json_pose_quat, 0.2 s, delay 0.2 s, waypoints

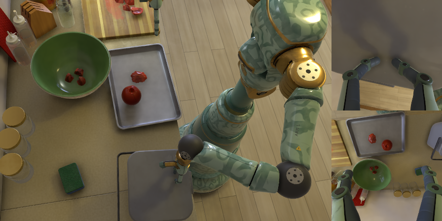R 395 -59 484, 0 0 -100, 0 100 0, 83, tips 0 -50 96, 0 49 97. L 370 318 213, 14 19 -97, -6 -98 -20, 14, tips 0 11 95, 0 -13 97. Camera 523 501 1115, -16 -40 -90, -98 17 10
{"right": {"position": [0.395, -0.059, 0.484], "rotation": [0.001, 0.000, -1.000, 0.001], "gripper": 0.083, "thumb": [0.000, -0.050, 0.096], "index": [0.000, 0.049, 0.097]}, "left": {"position": [0.370, 0.318, 0.213], "rotation": [0.099, -0.992, 0.039, -0.068], "gripper": 0.014, "thumb": [0.000, 0.011, 0.095], "index": [0.000, -0.013, 0.097]}}

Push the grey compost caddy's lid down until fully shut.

{"right": {"position": [0.396, -0.059, 0.483]}, "left": {"position": [0.370, 0.317, 0.218], "rotation": [0.104, -0.992, 0.039, -0.064], "gripper": 0.063, "thumb": [0.000, 0.051, 0.093], "index": [0.000, -0.036, 0.097]}}
